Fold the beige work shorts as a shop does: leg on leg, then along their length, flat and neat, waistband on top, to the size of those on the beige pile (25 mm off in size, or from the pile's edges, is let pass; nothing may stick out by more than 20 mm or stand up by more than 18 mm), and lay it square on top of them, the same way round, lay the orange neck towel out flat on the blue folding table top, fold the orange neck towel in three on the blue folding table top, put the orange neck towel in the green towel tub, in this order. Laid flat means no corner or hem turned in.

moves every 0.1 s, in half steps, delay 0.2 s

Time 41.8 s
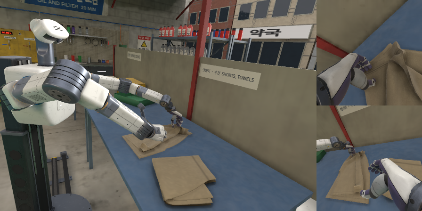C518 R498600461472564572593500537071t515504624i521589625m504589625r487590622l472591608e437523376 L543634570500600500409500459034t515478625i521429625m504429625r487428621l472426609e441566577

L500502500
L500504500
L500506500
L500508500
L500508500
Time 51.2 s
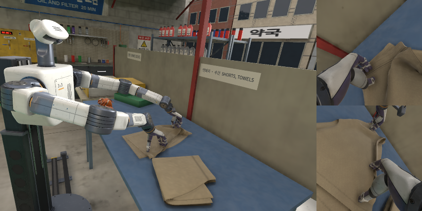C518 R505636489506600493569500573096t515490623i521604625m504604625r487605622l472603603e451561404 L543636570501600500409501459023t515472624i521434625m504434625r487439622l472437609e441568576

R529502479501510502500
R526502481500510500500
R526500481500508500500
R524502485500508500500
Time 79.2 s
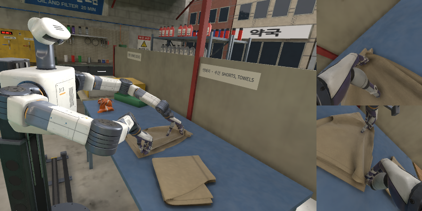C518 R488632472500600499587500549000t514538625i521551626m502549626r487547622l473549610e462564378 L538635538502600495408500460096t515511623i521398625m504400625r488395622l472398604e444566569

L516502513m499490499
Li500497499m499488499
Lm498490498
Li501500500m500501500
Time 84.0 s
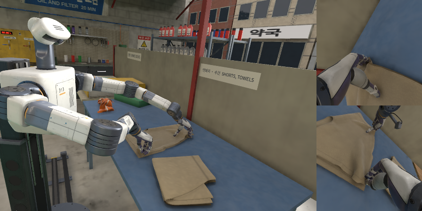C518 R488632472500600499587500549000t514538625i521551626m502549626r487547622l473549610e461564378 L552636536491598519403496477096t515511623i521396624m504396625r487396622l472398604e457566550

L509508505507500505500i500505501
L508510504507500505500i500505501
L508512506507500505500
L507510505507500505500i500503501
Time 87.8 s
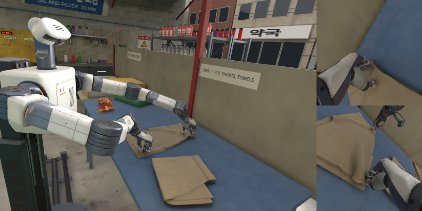C518 R488632472500600499587501549000t514538625i521551626m502549626r487547622l473549610e462564378 L561633539492597521404497474041t515481625i521425626m504424626r487424622l472424609e462566538

L503502497496498498500t503475491i500516496r500506500l500506500
L503500497496498498500t498521506i501490503m500497502r500499500l500499500
L503502497496498498500
L502500499
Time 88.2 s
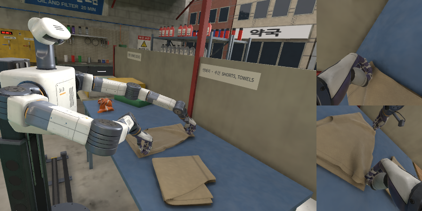C518 R488632472500600499587501549000t514538625i521551626m502549626r487547622l473549610e461564378 L561633539492598519404498472000t517452616i520442622m504433623r487431622l472429609e462566539

hold
L500500500
hold
hold
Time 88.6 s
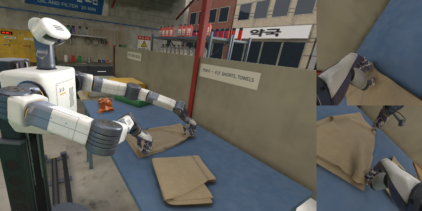C518 R488632472500600499587501549000t514538625i521551626m502549626r487547622l473549610e461564378 L562633538493598517404498472032t515477624i521430626m504428625r487429622l472427609e462566538

hold
L502502499499500498500
L500504497497498497500
L500504497
L502504499497498497500
L503504497
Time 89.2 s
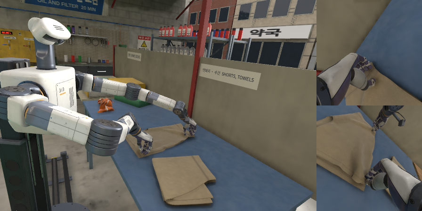C518 R488632472500600499587501549000t514538625i521551626m502549626r487547622l473549610e461564378 L562633538494599516404499471033t515477624i521429626m504428625r487429622l472427609e461566539

L500504497496498498500
L500502497
L500502500
hold
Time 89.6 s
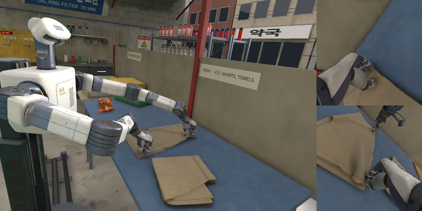C518 R488632472500600499587501549000t514538625i521551626m502549626r487547622l473549610e461564378 L562634537495599513405500470033t515478624i521429626m504428625r487429622l472427609e461567539

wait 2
L500502500
L500504500
L500506500
L500506500
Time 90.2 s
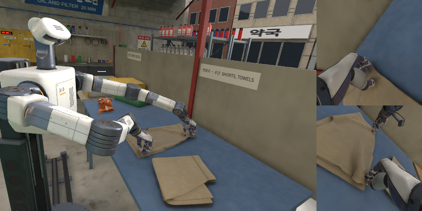C518 R488632472500600499587501549000t514538625i521551626m502549626r487547622l473549610e461564378 L562634537495599513405500470033t515478624i521429626m504428625r487429622l472427609e461567539

L500506500
L498506501
L498506501
L500508503
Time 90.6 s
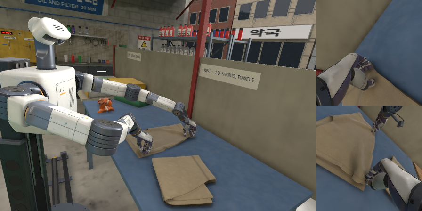C518 R488632472500600499587501549000t514538625i521551626m502549626r487547622l473549610e461564378 L562636537495599513405500470033t515478624i521429626m504428625r487429622l472427609e461568538

L501508502
L500506500t501500500i500499500
hold
hold
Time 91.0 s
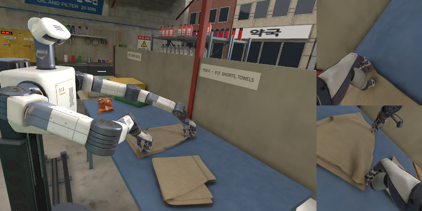C518 R488632472500600499587500549000t514538625i521551626m502549626r487547622l473549610e461564378 L562636538496599513405500470033t515478624i521430626m504428625r487429622l472427609e461568538

Li499499500
L500506500
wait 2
Lt500496501i500505500m500506500r500506500l501505500
L497506500503500500500t500496500
L496506498t500495500i501505500m500506500r500506500l500505500
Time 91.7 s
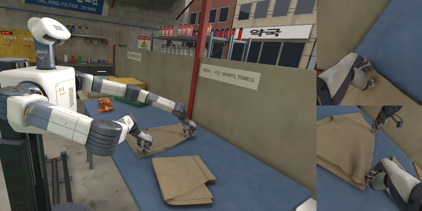C518 R488632472500600499587500549000t514538625i521551626m502549626r487547622l473549610e461564378 L562636538496599513405500470034t515478624i520429625m504428625r487429622l472427609e461568538

L493508498506500501500t501494500i501505500m500506500r500506500l500505500
L493508498506500501500i500505500m500506500r500506500l500505500
L493508498505500503500t501494500i500505500m500506500r500506500l500506500
L494508499504500502500t501494500i500506500m500507500r500506500l500506500
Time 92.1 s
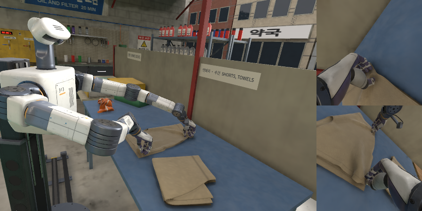C518 R488632472500600499587500549000t514538625i521551626m502549626r487547622l473549610e461564378 L561636537496599515405501470024t514474625i521434626m504435626r487436622l472433609e461568539

L495508497t500494500i500506500m500507499r500506500l500506500
L493508498501500502500t501493500i500506500m500507499r500506499l500506500
L493508498t501492499i500506500m500507499r500506499l500506500
L493508498t501492499i500507499m500507499r500506500l500506500
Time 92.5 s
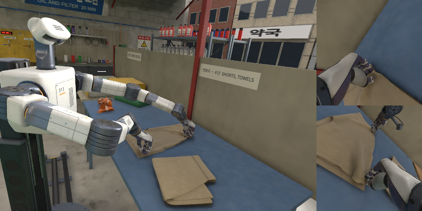C518 R488632472500600499587500549000t514538625i521551626m502549626r487547622l473549610e461564378 L560636536495598518405501470010t514468625i521442626m504443626r487445622l472442610e461568540

L493508498t501492499i500508499m500507499r500505500l500506500
L492508499t501497499i500508498
Lt501494499i500505499m501504499
Lt502479493i499510496m501508496
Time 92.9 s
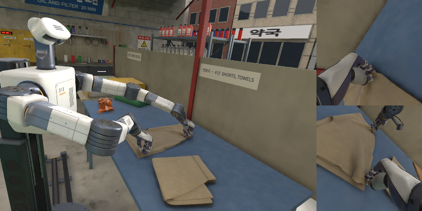C518 R488632472500600499587500549000t514538625i521551626m502549626r487547622l473549610e461564378 L559636536495598518405500470003t514465625i521446626m503446627r487451622l472448610e461567541

Lt505464485i498515493m501511494
Lt506458478i497521489m501514492l501501500
hold
Lm501513493
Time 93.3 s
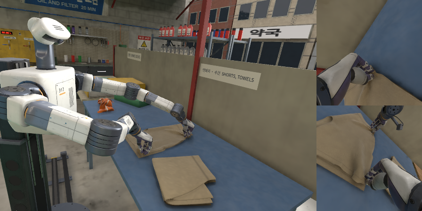C518 R488632472500600499587500549000t514538625i521551626m502549626r487547622l473549610e461564378 L558636536495598518405500470000t514463625i522449626m504448626r487453622l472450610e460567542

hold
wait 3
R501496502 L501504502497500500500
R501490502 L501498502494498499500
R501482502 L503490503493498498500
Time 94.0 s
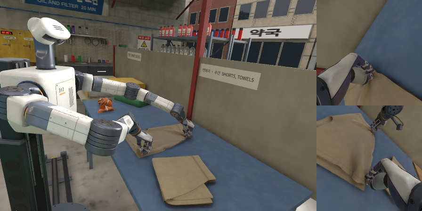C518 R488632472500600499587500549000t514538625i521551626m502549626r487547622l473549610e461564378 L558636536495598518405500470000t515462625i522448626m506448626r487453621l473451610e460567542

R500480503 L501484504490498498500
R498476504 L501478507489498496500
R498472507 L500474510488496495500
R498468507 L500474510486496496500
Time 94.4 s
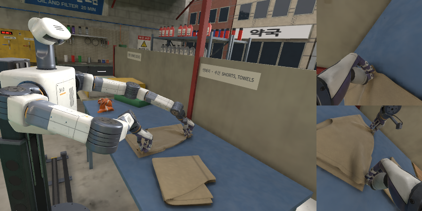C518 R488629472500600499587501549000t514538625i521551626m502549626r487547622l473549610e462563378 L559634536495599514405500469000t515462625i522448626m506448627r487453621l473451610e460566544

R496468508 L500474513486496496500
R495468512499500498500 L497476513485496494500
R493468514496500498500 L496474517485496494500
R491468518495498497500 L494476518483498496500
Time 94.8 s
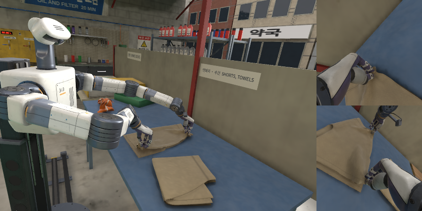C518 R488622474500600499587500549000t514538625i521551626m502549626r487547622l473549610e462559379 L559629538499600504406500466000t515462625i522448626m506448627r487453621l473451610e458564549

R491470515 L492478519485498494500
R493474514496500498500 L493480516488498495500
R493478511 L494484515492498496500
R496486508 L498490507493498498500
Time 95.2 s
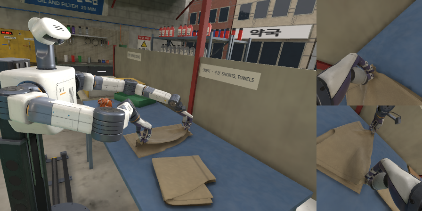C518 R486616477502600497587500550000t514538625i521551626m502549626r487547622l473549610e463555382 L558624541503600494407500464000t515462625i522448626m506448627r487453621l473451610e454563556

L500496503
hold
L500500500
hold
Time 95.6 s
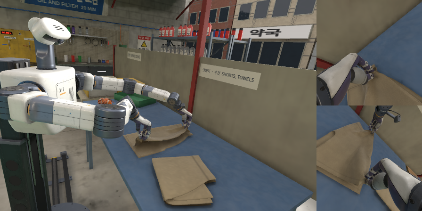C518 R485614478502600495587501549000t514538625i521551626m502549626r487547622l473549610e464553385 L557622543504599490407500463000t515462625i522448626m506448627r487453621l473451610e452562559

hold
hold
R499500498
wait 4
R497490505 L498494504497500500500
R493478511 L496488508496500498500
R491470518499500498500 L493482514492500496500
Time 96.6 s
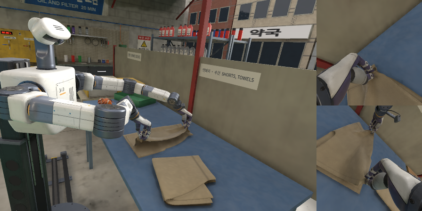C518 R485614478502600495587501549000t514538625i521551626m502549626r487547622l473549610e464553384 L557622543504599490407500463000t515462625i522448626m506448627r487453621l473451610e452562559

R489466522 L491480515491500495500
R489464524 L490478516489500496500
R488462526 L490476516488500495500
R488460526 L490474519486500496500
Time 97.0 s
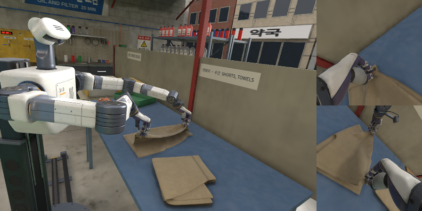C518 R484609481503600495587500549000t514538625i521551626m502549626r487547622l473549610e465550387 L556619545506599485407500463000t515462625i522448626m506448627r487453621l473451610e450562563

R486458530 L487474521486500496500
R483458532 L486474524485500494500
R481456536499500498500 L485476525485500494500
R480458539 L486476527484500493500
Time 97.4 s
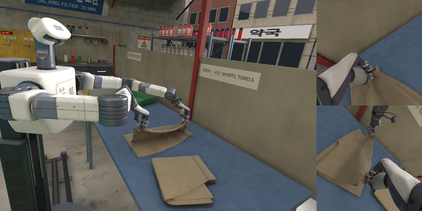C518 R482602485503600495587500549000t514538625i521551626m502549626r487547622l473549610e465546393 L554615547509597478407500463000t515462625i522448626m506448627r487453621l473451610e446561568

R479458541 L485476525484500493500
R479460541 L483476530485500494500
R479460541 L483476530485502494500
R479462543 L484478531485500494500
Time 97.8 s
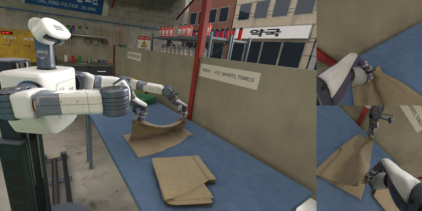C518 R478593494503600494587500549000t514538625i521551626m502549626r487547622l473549610e465541401 L551609553513593466407500463000t515462625i522448626m506448627r487453621l473451610e440561574

R477466545501500502500 L484480531486500496500
R477466545 L483482530488500495500
R476468543e489474540 L481482531488500495500
R477470542503500500500e485462538 L483484530488500495500
